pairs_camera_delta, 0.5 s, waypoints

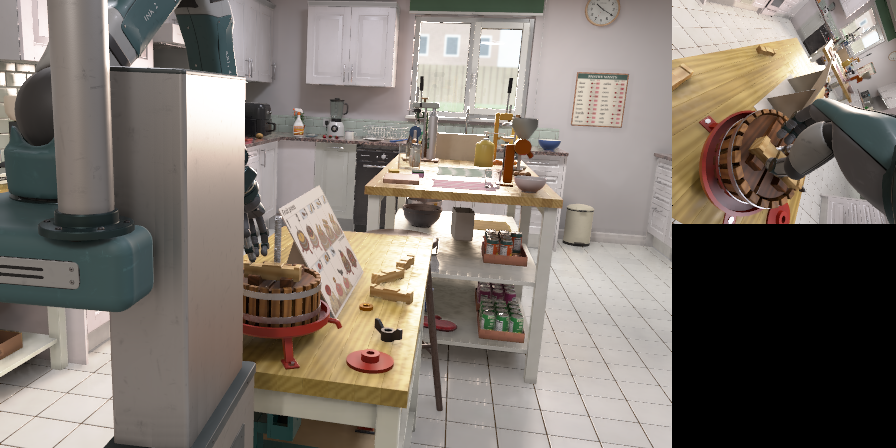R -167 59 1254, 15 98 15, 15 -18 97, 35, tips 15 22 124, 22 71 125, 4 72 125. Base. Camera 531, 4 -98 -21

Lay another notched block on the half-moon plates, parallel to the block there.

position x=-14 y=-48 z=+6 rotation rx=+4.3 ry=+7.6 rz=+8.4 grip=-1 thumb thumb_x=+0 thumb_y=-1 thumb_z=+0 index index_x=+0 index_y=-1 index_z=+0 middle middle_x=+0 middle_y=+0 middle_z=+0 | base forward=+0 left=+0 turn_left=+0.0
